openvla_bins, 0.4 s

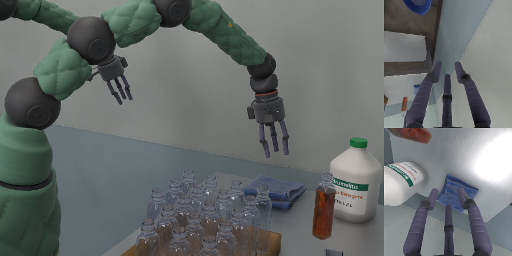R 238 63 1379, 21 96 21, -90 27 -34, 45. L -243 -108 1761, 34 83 44, -25 -38 89, 32. Camera 621, 2 -96 -28

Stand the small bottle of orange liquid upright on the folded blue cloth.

129 113 124 128 128 128 113 128 114 124 128 128 128 79
